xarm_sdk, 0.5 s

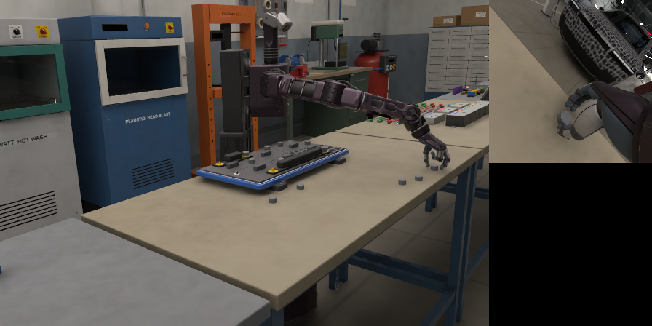R 671 -376 19, -1 0 -100, 94 -34 -1, 33, tips 13 17 105, 20 62 105, 5 62 105, -8 34 56, -18 33 50. Base. Camera 310 -2026 468, -18 95 -26, 98 18 -3
arm.set_servo_cartesian([671.3, -376.2, 18.9, -179.7, 0.1, 70.0])
arm.set_gripper_position(347)
arm.move_thumb(12.8, 17.0, 104.6)
arm.move_index(20.2, 62.5, 105.2)
arm.move_middle(5.3, 62.5, 105.4)
arm.move_ring(-8.0, 33.7, 55.5)
arm.move_little(-17.9, 32.9, 50.4)
base.move(0.0, 0.0, 0.0)

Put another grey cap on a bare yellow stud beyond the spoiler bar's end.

arm.set_servo_cartesian([671.5, -376.5, 13.8, -179.9, 0.0, 69.9])
arm.set_gripper_position(155)
arm.move_thumb(12.9, 26.1, 104.6)
arm.move_index(20.2, 52.5, 105.3)
arm.move_middle(5.3, 52.5, 105.4)
arm.move_ring(-8.0, 33.2, 55.5)
arm.move_little(-17.9, 32.9, 50.8)
base.move(-0.2, 0.1, 0.0)
